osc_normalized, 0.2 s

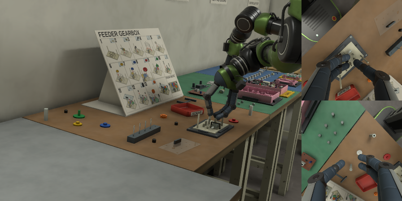R 402 -287 118, -1 0 -100, -71 71 0, 31, tips 0 -25 146, 12 23 147, -12 23 146. L 336 20 61, 21 18 -96, 70 66 28, 7, tips 0 12 144, 12 -12 147, -12 -12 146. Base. Camera -87 1169 391, 48 -84 -25, -86 -51 9

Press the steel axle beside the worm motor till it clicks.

[0.000, 0.000, 0.000, 0.000, 0.000, 0.000, 0.51, 0.000, 0.000, 0.000, 0.000, 0.000, 0.000, 0.000, 0.000, 0.000, -0.004, 0.002, 0.012, 0.000, 0.000, 0.000, 0.85, 0.000, 0.006, 0.002, 0.000, 0.000, 0.000, 0.000, 0.000, 0.000, 0.000, 0.000, 0.000]
